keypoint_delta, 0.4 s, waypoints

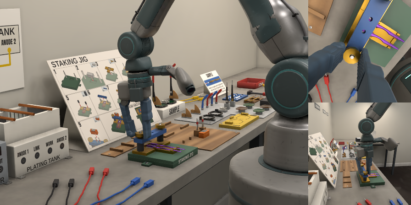R -28 380 1377, 9 100 -3, 94 -10 -32, 27. Base. Camera 454, 0 21 98, 100 1 0

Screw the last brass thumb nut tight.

R499499500511499500486502498 B500500500
